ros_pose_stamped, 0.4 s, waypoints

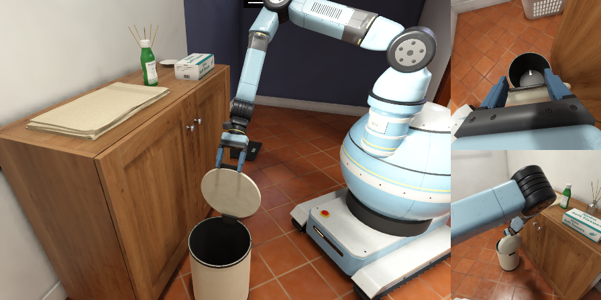R 773 -146 615, 49 48 -73, 71 -71 1, 73. Camera 1134 608 1185, -36 -78 -51, -91 43 -1
pose: {position: {x: 0.7732, y: -0.1463, z: 0.6149}, orientation: {x: -0.857, y: -0.357, z: -0.343, w: 0.139}}
gripper: {position: 0.0731}

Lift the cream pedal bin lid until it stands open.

pose: {position: {x: 0.7535, y: -0.1645, z: 0.6117}, orientation: {x: -0.856, y: -0.350, z: -0.351, w: 0.146}}
gripper: {position: 0.0940}
